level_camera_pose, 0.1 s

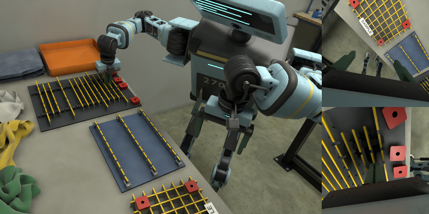R -193 694 1062, -1 100 1, 86 0 50, 3. L 207 473 483, 0 100 0, -91 0 42, 110. Base. Camera 730, 6 61 79, 99 -10 0
R452674515499600501586500550003 L552618371500600500409500542110 B500500500

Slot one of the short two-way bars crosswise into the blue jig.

R452672515499600501586501550000
